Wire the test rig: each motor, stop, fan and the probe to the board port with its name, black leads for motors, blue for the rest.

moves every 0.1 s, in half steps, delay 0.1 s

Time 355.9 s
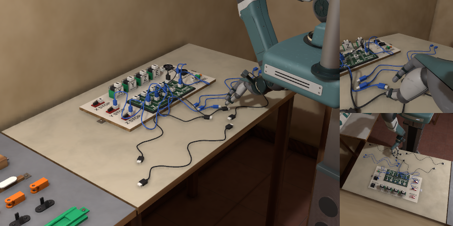C529 R551706646433574508511499599010t515529624i515564626m506544575e561593648

hold
R491500504501498498500
R482504508499496497500
R470508514499494497500
R467510514499492497500
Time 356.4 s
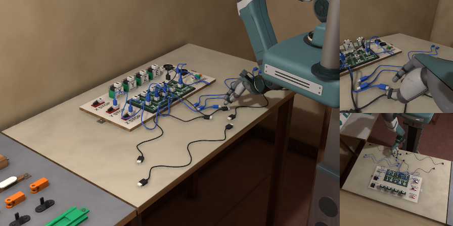C529 R550707647434574507510499600010t515529624i515564626m506544575e560592648

R469516511499492497500
R474520507
R478524504500496500500
R481522501500496500500
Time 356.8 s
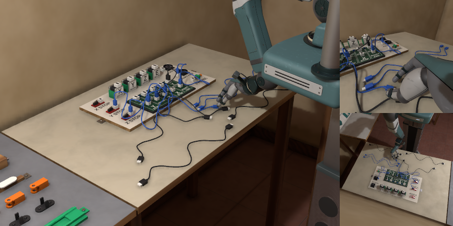C529 R543710649435576504505500600010t515529624i515564626m506544575e558591646

R488516501
R497508501
R500504500
hold
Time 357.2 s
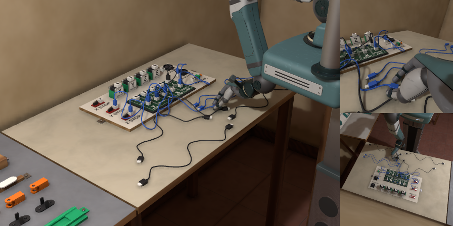C529 R541713650434576502503500600010t516529624i515564626m506544575e556594645

hold
Rt499503501i500494500
hold
Rt499504500i500493499
Rt499506499i501493499
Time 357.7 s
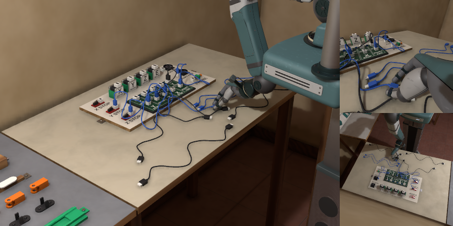C529 R541713649434575502503500600007t516531625i516561626m506544575e556594645

Rt499506500i501494500
Rt499502500i500499500
Rt499506498i501495498m500500499
R501504503t499510496i501491496m500500497
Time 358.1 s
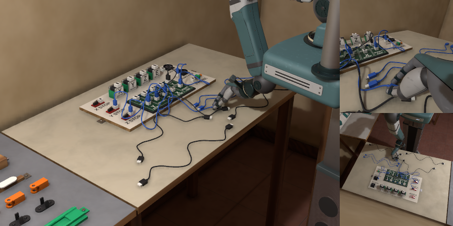C529 R541713649434575502503500600003t517533625i516557626m506544575e556594645

Rt500513495i502489495
Rt499512496m500500497
Rt499513496i502489496m500500497
Rm500500497
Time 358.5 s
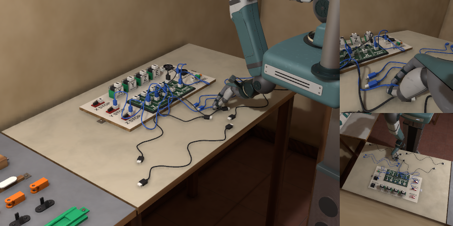C529 R541713649434575502503500600001t517534624i516556625m506544572e556594645

Rm500500497
hold
R500502500501496494500m500500497
R499500502502488483500
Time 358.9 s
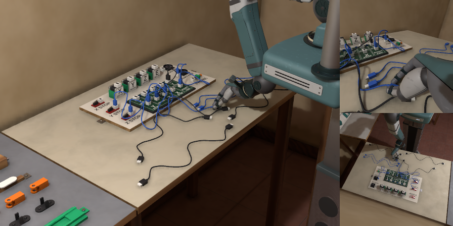C529 R541713649435576502503500600001t517534624i516556625m506544568e556594645

R496498503502482474500
R496498503503480472500m500500497
R497500501503478472500
R497500501502478471500
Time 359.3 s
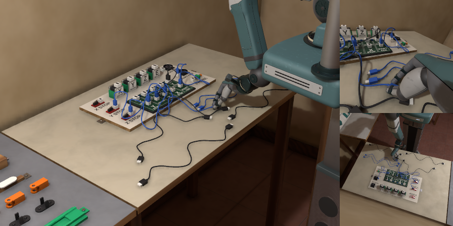C529 R540713650448585497491498600001t518534624i516556625m506544565e556587644

R497500501502478474500m500501498
R497500501505478478500
R497500501507476479500
R496502500507476479500
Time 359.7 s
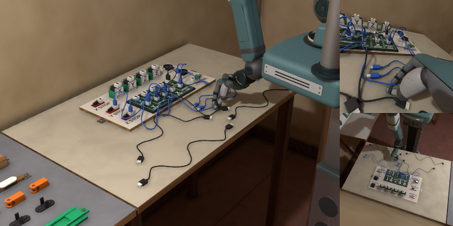C529 R540713650464593493475498597002t518534624i516556625m506545563e557581643

R496502498507476479500
R496502498508476481500
R498502499508474481500
R498502499508474481500
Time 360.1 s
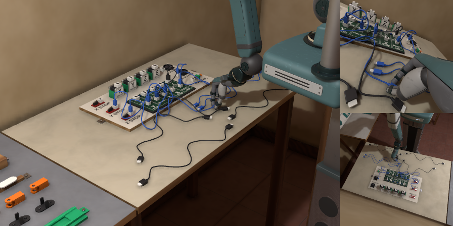C529 R540713650478597493459498591001t518534624i516556625m506546563e556577641

R498500499504480484500
R498494499502488492500
R500484500t497511497i502488496
R501472498t498509497i502489496
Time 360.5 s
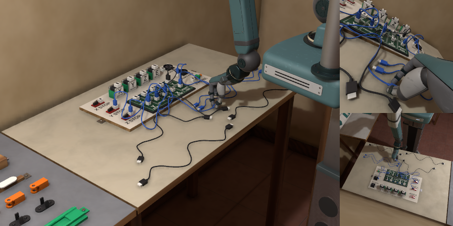C529 R540712650487599494448499586002t517534624i516557625m506546563e556574640

R503472499500500500500t498506499i501493498
R500484500t500505499i501494498m500499501
R500496500m500499502
hold
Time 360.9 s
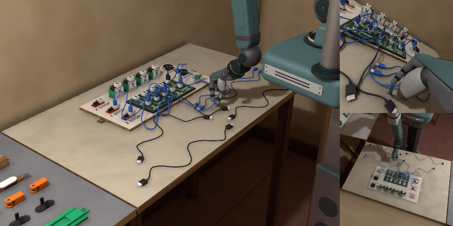C529 R540708650487599494448499586002t515533625i516557625m506545563e557569639

Rm500500502
R495486504
R488464514501498498500
R479436523502496496500
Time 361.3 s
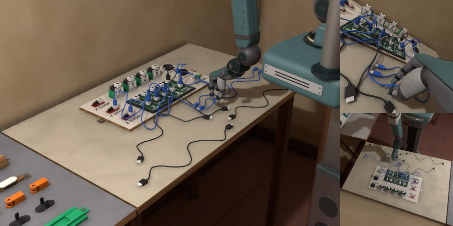C529 R539706650487599494448499586002t515533625i517557625m506545565e558568638

R472414531502494496500
R463406539505492496500t501506498
R454412548505490496500
R443430560506488494500
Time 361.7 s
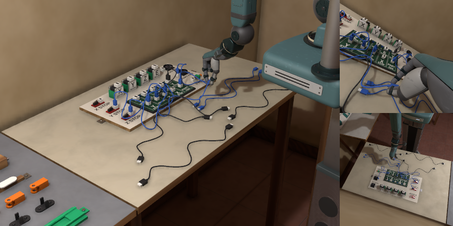C529 R533689657490599496444498583002t515533625i517557625m506545566e563552632

R433452571506486492500
R426474579508486493500
R423488581508486493500t502506498
R423496581508484493500
